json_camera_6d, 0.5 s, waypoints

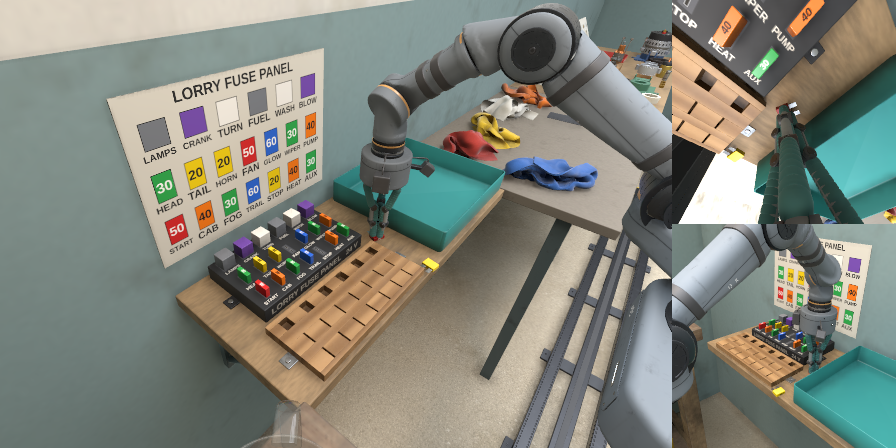R 93 16 843, -4 79 61, -74 -43 52, 2. Base. Camera 542, 3 -79 -61
{"arm": {"position": [0.093, 0.016, 0.843], "rotation": [-0.675, 0.429, -0.600, -0.737, -0.431, 0.521], "gripper": 0.002}, "base": [0.000, 0.000, 0.000]}

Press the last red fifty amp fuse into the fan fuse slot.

{"arm": {"position": [0.091, 0.016, 0.850], "rotation": [-0.740, 0.387, -0.550, -0.671, -0.468, 0.574], "gripper": 0.000}, "base": [0.000, 0.000, 0.000]}
